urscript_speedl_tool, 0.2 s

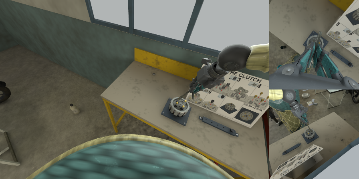R 304 448 380, -9 96 26, 97 14 -18, 8. Base. Camera 728, 0 77 63, 100 0 0

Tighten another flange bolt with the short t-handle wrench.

speedl(in_tool([0.009, -0.005, 0.002, 0.00, 0.00, 0.00]), a=5)
rq_move(254)
set_base([0.000, 0.000, 0.00])
